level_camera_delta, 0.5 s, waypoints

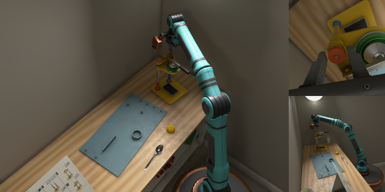R 178 1043 1242, 0 100 0, 44 0 -90, 38. Base. Camera 1347, 0 77 64, 100 0 0

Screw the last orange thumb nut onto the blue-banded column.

R501500500500381500500 B500500500
